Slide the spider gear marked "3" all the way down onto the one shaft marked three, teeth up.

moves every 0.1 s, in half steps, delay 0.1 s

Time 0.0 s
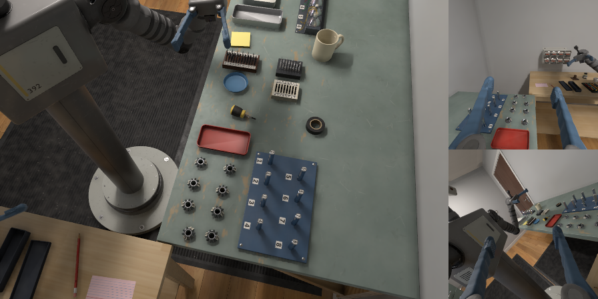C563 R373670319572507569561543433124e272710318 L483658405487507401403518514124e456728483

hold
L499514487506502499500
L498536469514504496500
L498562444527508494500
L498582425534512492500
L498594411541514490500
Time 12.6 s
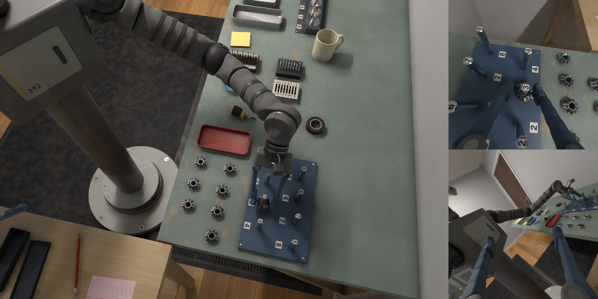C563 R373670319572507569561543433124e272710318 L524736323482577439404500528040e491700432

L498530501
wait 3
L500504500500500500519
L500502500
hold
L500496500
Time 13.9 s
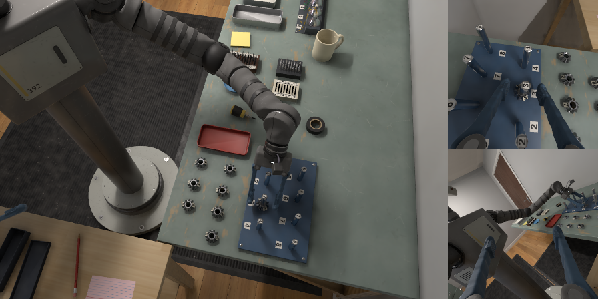C563 R373670319572507569561543433124e272710318 L524734324483577439404501528059e492700433

L516406556500500500505
L519416565
L520426567500500500503
L520438562
L517450553
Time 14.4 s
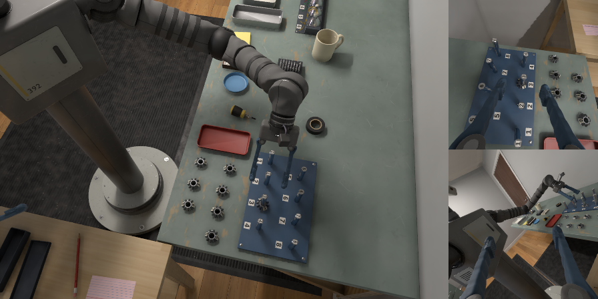C563 R373670319572507569561543433124e272710318 L527715335483577439404501527074e497692442

L508470534
L505484516
hold
hold
hold
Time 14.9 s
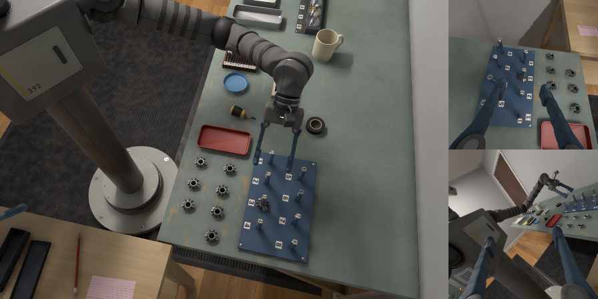C563 R373670319572507569561543433124e272710318 L529708342483577439404501527074e498689448

hold
hold
hold
hold
hold
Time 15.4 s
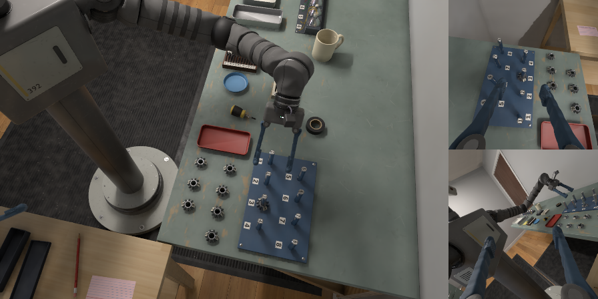C563 R373670319572507569561543433124e272710318 L529708342483577439404501528074e499689448

hold
hold
hold
hold
hold
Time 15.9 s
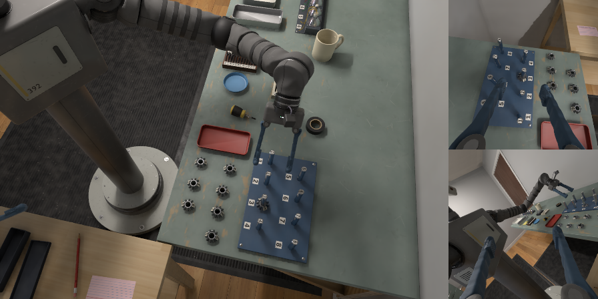C563 R373670319572507569561543433124e272710318 L529708342483577439404501528074e499689448

done
